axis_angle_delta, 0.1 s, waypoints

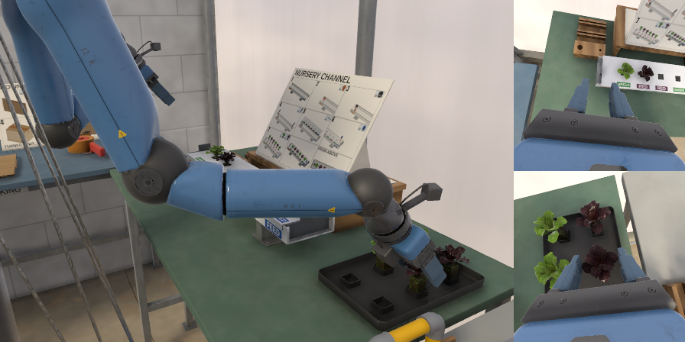R 608 -424 910, 63 -1 -78, -2 -100 0, 65. L 414 395 1124, 64 -6 -77, -9 -100 1, 38. Base. Camera 45 -847 1321, 45 83 -33, 87 -48 -2

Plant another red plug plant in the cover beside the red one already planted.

right position: 0.0 0.4 4.3; rotation: 0.02 0.08 -1.00 0.5; gripper: 6.1
left position: 0.0 0.0 0.0; rotation: 0.13 -0.75 -0.65 0.5
base: 0.0 0.1 0.0
